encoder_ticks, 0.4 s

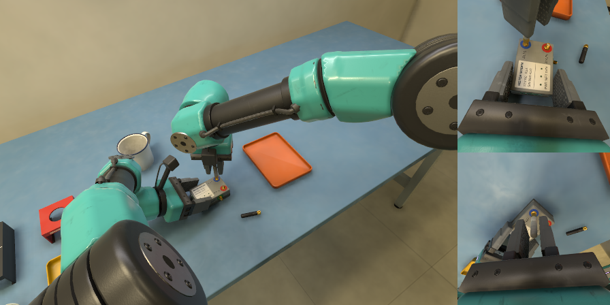R joints -25 63 66 -21 61 -103, 743 37 83, 1 -1 -100, -65 -76 0, 20. L joints 2 62 65 47 68 60, 728 101 34, -6 -89 -45, -100 7 -1, 60. Camera 343 240 599, 58 -36 -73, -58 -81 -6
1766,2766,2800,1805,2743,879,20,2076,2750,2788,2580,2825,2733,60

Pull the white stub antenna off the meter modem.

1767,2766,2800,1808,2742,1437,20,2076,2750,2788,2580,2825,2733,50
